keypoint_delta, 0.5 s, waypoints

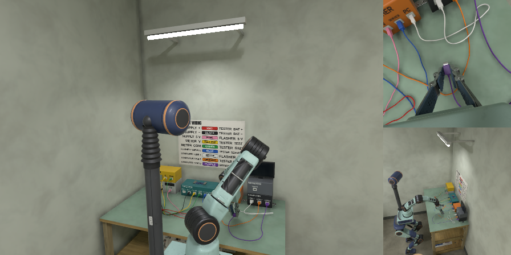R 234 720 1313, 21 93 32, 84 0 -55, 19. Base. Camera 1510, 0 15 99, 100 3 0

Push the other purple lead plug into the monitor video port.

R584431557506500491476500516 B500500500
